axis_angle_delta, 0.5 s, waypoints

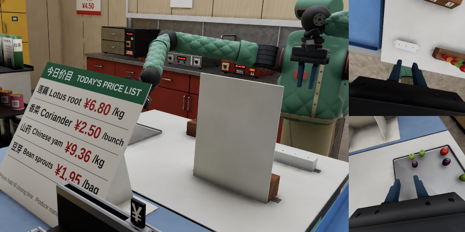R 917 -561 91, 70 -11 -71, -16 -99 0, 36. L 745 58 289, 0 0 -100, -16 -99 0, 28. Base. Camera 1923 207 476, -84 -46 -28, -49 87 5

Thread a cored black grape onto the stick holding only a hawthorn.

right position: 8.1 -4.9 -3.1; rotation: -0.22 -0.42 -0.88 0.8
left position: 0.0 0.0 0.0
base: 0.0 0.0 0.0
